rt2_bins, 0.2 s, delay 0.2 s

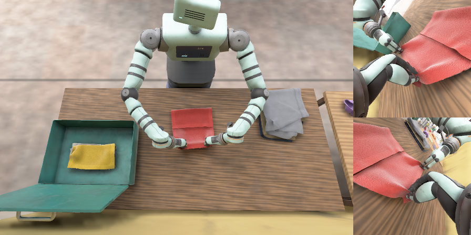R 602 -68 68, 7 0 -100, -6 100 0, 0, tips 11 35 104, 16 48 103, 3 46 106. L 588 96 68, 7 0 -100, -6 100 0, 0, tips 13 -34 104, 18 -46 105, 3 -43 105. Base. Camera 808 -77 1135, -33 -1 -94, -1 100 -1

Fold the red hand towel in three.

0 118 127 138 128 120 128 255 128 128 128 128 128 128 128 128 128 118 128 138 128 122 128 255 128 128 128 128 128 128 128 128 128 128 128 128
